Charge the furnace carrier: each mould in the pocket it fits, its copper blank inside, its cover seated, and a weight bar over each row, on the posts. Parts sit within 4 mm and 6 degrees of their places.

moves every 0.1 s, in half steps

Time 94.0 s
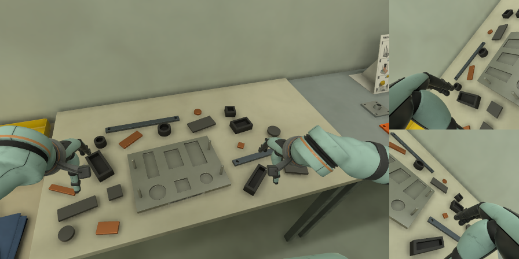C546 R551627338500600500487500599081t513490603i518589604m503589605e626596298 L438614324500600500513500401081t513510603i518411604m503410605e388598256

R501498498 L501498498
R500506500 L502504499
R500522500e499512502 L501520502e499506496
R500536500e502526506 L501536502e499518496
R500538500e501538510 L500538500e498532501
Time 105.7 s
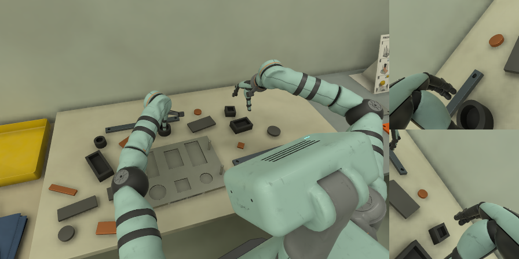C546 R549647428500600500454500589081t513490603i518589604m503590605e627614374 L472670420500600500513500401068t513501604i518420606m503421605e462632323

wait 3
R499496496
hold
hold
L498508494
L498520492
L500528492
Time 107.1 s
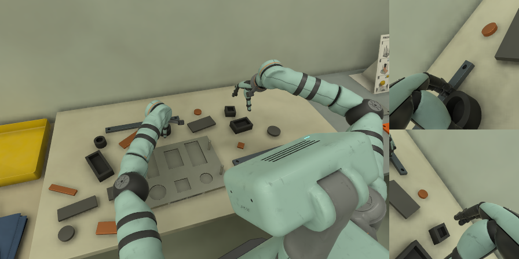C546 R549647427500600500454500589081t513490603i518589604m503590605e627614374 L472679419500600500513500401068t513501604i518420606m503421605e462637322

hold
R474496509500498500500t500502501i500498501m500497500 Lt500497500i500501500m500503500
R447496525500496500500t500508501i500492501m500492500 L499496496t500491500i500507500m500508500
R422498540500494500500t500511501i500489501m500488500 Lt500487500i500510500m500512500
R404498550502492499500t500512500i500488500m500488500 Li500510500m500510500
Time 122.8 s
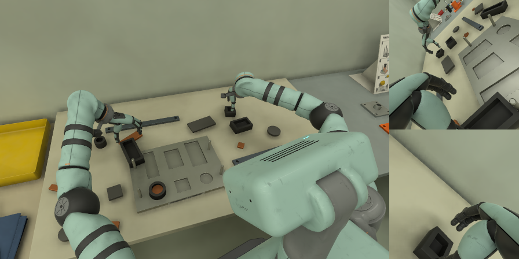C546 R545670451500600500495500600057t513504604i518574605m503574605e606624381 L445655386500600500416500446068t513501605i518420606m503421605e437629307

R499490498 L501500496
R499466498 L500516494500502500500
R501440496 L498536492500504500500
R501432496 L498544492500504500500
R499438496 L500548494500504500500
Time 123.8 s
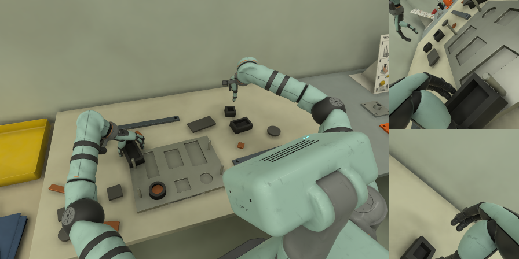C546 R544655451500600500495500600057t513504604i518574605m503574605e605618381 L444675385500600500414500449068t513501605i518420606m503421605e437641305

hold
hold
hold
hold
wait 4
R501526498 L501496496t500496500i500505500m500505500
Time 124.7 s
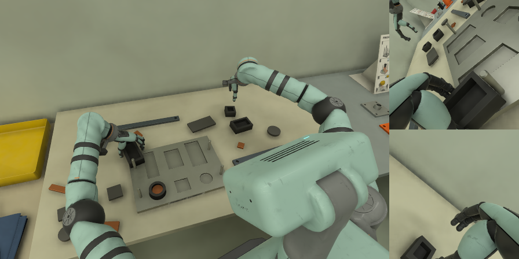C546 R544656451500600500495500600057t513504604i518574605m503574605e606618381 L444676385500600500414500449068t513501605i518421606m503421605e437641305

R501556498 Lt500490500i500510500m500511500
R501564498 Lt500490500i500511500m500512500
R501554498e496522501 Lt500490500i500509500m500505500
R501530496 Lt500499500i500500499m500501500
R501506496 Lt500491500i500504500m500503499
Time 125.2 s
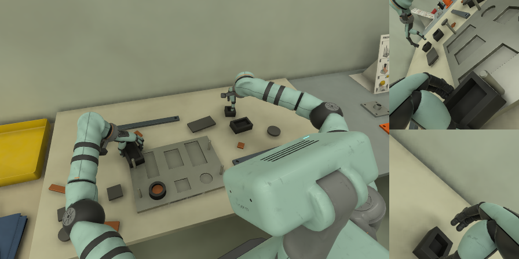C546 R545670451500600500495500600057t513505604i518574605m503574605e606624381 L444676385500600500414500449053t513495605i518429605m503429606e437641305

Lt500482499i500509500m500506499
L501492496t501480498i499512500m500507499
L500474500t501479497i499513498m500509498
L499450502t501480497
L501418504
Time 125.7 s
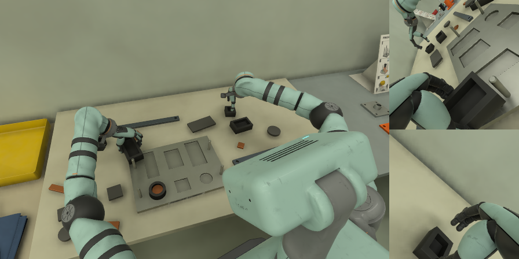C546 R545670451500600500495500600057t513504604i518574605m503574605e606624381 L444669386500600500414500449051t513493605i517430605m503430605e438638306

L510398506i500512499
L549418503500504500500e513454517
L591452499500510500500
L613478497500510500500
L624490497500510500500
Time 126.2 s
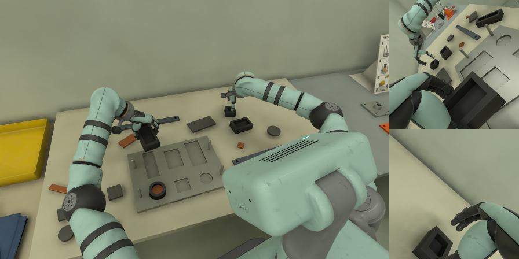C546 R545670451500600500495500600057t513504604i518574605m503574605e606624381 L464654388499600500411499455051t513493605i517430605m503430605e440630309

L626496496499510498500
L626498498501510498500
L625500500502510499500
L617508503500510500500
L596538502499510498500
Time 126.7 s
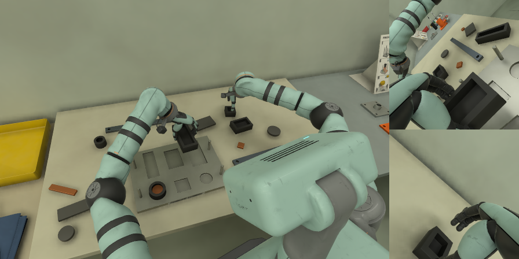C546 R545670451500600500495500600057t513504604i518574605m503574605e606624381 L497656388499600500407499463051t513493605i517430605m503430605e449632316

L573568500501510498500
L539572497
L512556497500504500500
L501528496
L500506494
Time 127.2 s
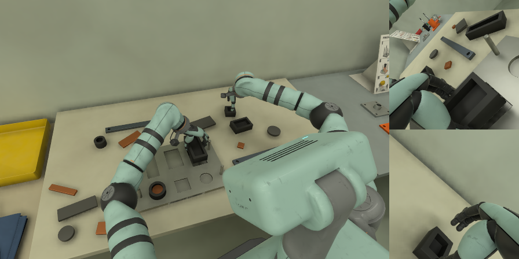C546 R545670451500600500495500600057t513504604i518574605m503574605e606624381 L504671389499600499405499468051t513493605i517430605m503430605e455642318

L501496496502500499500
hold
R499498496 L499498496
R499510496 L499506496499502498500
R499520496 L499514498
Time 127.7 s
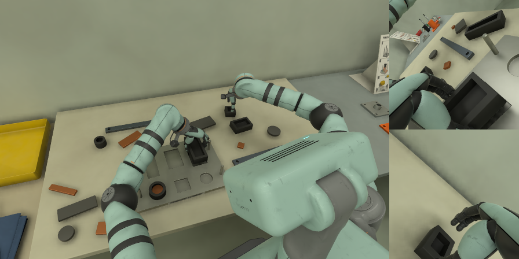C546 R545672451500600500495500600057t513504604i518574605m503574605e606624381 L505673389500600500405500469051t513493605i517430605m503430605e455643318

R499526498 L499518498
R501528498 L499516496
R501524496 L499510496502502499500
R498518494 L501504496
R498510494 L501500496
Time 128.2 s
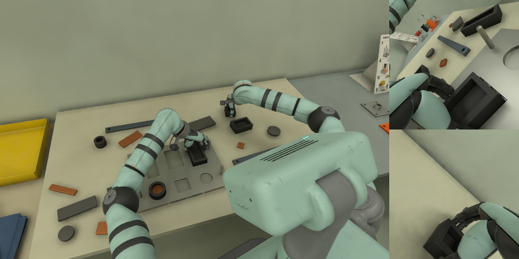C546 R545679451500600500495500600057t513504604i518574605m503574605e606628382 L505677389501600500405501469051t513493605i517430605m503430605e455646317

hold
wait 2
L499496496t499480497m501507499
hold
R501494498
L499496496500500500500
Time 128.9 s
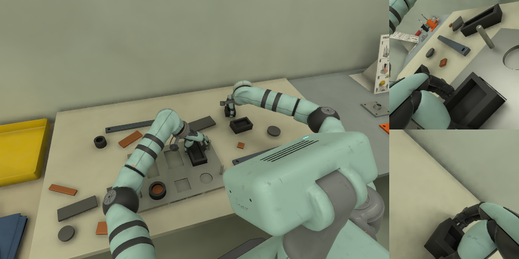C546 R545679451500600500495500600057t513504604i518574605m503574605e606628382 L504677389501600500405501469051t512493604i517430605m503429605e455646317

hold
hold
Rt500507500i500493500m500494500 Lt500490500i500506500m500504500
R499496496500502500500t500513500i500488500m500489500 Lt501500500i500501500m500501500
Ri500488500m500488500 Lt500501500i500499500m500499500
R499496496500500500500t500503500i500499500m500501500 L499492496t500501500i500498500m500498500
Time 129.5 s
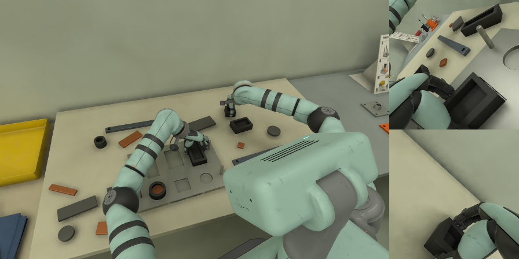C546 R545679451500600500496500600042t513511604i518566605m503567605e606628382 L504677389501600500405501469054t513495604i518429605m503429605e455646317

Rt501509499i499496500m500501500 L495468497500498500500t500501500i500498500m500497500
Rt501518497i499491499m500498499 L481444499500492500500t500502500i500497500m500497500
Rt501520496i499488498m500495499 L437454505500470500500t500504500i500494500m500495500
Rt501520496i500485497m500492499 L391478510500448500500i500496500
Ri500484497 L370494511500438500500
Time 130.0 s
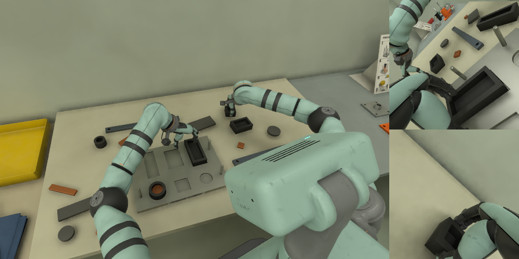C546 R545679451500600500496500600041t512514604i518567605m503568605e606628382 L491669391501600500414500449063t512498605i518423605m503423605e447641313

R499490496 L368496512500436500500m500499500
R501470496500498500500t502520496 L370496511501434502500
R497444490 L372496511501434502500
R487420468500496500500 L372496511501434502500
R472406444500492500500 L373498513501434502500e481480483
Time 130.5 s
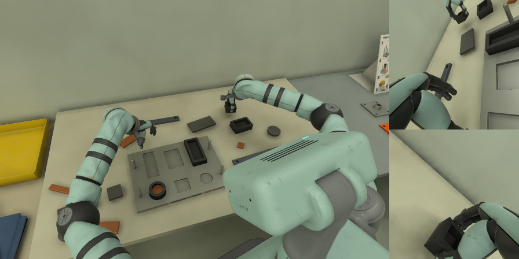C546 R543669448500600500494500600041t513513604i518566605m503567605e608623381 L455669395501600500461500408064t512499604i518423605m503422605e434639303

R455426415500492500500 L371498513501434502500
R445458393500492500500e493468498 L370496511501434502500
R439480384498492499500 L371498513501436502500
R438492382498492499500 L377498514501438502500
R438498382498490501500 L401502509501448504500
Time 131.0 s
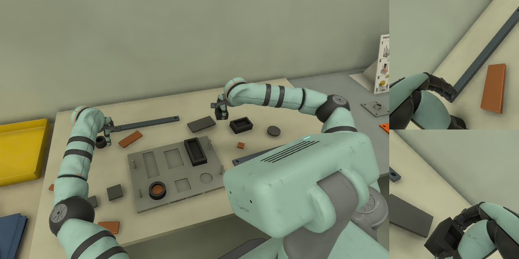C546 R529658420500600501486499599041t513513604i518566605m503567605e606615381 L419669399502600499521499402064t512499604i518423605m503422605e435633304

R438498382498490501500 L429502507501462504500
R439496380498492499500 L466500503501480502500
R439496380498492499500 L493498498
R437496378498490501500
R437498380500492500500
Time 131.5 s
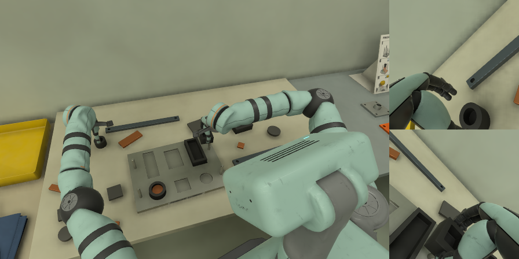C546 R511658388500600500477500597041t513513604i518566605m503567605e591610381 L409670400501600500539499408064t512499604i518423605m503422605e438631308

R440498382500492500500 L503496495501500502500
R440502384498490501500
R443518387498492501500
R449536398498492501500 L505498496
R466550431498492501500
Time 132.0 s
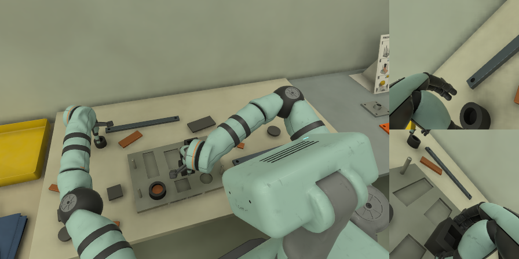C546 R495663357500600500470500595041t513513604i518566605m503567605e564604374 L409670400500600500539500408064t512499604i518423605m503422605e438631308

R486552464
R498532486500498500500
hold
hold
hold
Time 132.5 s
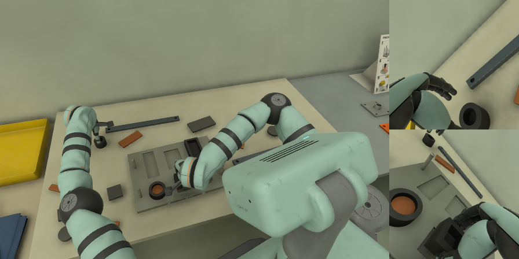C546 R493671353500600500468500595041t513513604i518566605m503567605e559608372 L409670401500600500539500408064t512499604i518423605m503422605e438631308

hold
hold
R502498501 L505496496
R505498503 L507496496
R504498501
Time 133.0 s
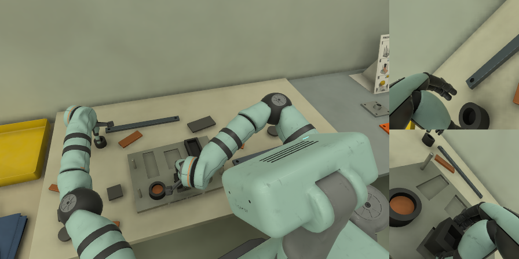C546 R493671353500600500468500595041t513513604i518566605m503567605e560609372 L409670400500600500539500408064t512499604i518423605m503422605e438631308

hold
hold
R504508499
R504518499e500528506
R502520499
R502518499
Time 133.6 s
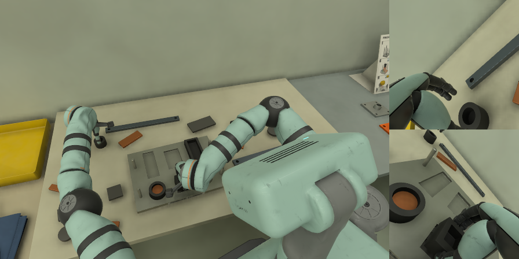C546 R493675353500600500468500595041t513513604i518566605m503567605e559612373 L409670400500600500539500408064t512499604i518423605m503422605e438631308

R504514499
R504510499
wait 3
R501498498t501511498i499493499m500497499
Rt500501500i500499500m500499500
Rt500499500i500501500m500501500
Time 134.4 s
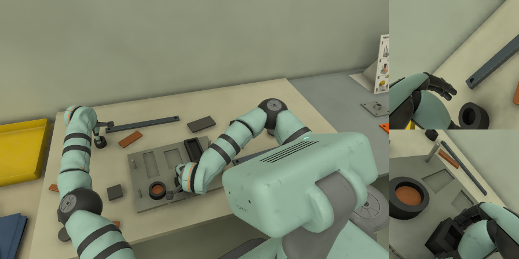C546 R493678354500600500468500595043t513512604i518567605m503567605e559614373 L409670400500600500539500408064t512499604i518423605m503422605e438631308

R502492499t500499500i500502500m500502500
R504468501t500498500i500502500m500502500
R510440507t500498500i500503500m500503500
R530428533502498499500t500491500i500508500m500508500
R554430560t500488500i500511500m500511500
